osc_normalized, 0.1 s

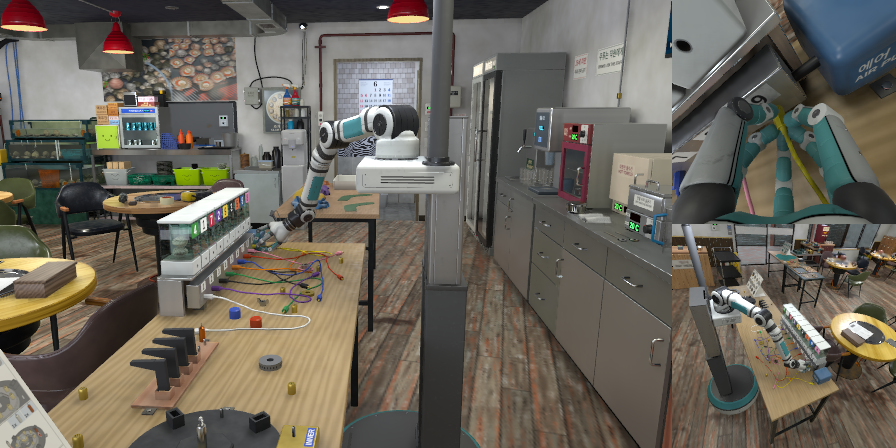R 633 -461 866, 80 3 -60, -60 -2 -80, 14, tips 0 -25 147, 13 -5 143, 7 8 142, -6 8 143, -13 -4 143. Base. Camera 51 1639 1418, 12 -97 -21, -99 -12 -1

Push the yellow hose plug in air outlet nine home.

[-0.005, 0.001, 0.006, 0.000, 0.000, 0.000, 1.00, 0.000, 0.000, 0.000, 0.000, 0.000, 0.000, 0.000, 0.000, 0.000, 0.000, 0.000, 0.000, 0.000, 0.000, 0.000, 0.000, 0.000, 0.000]
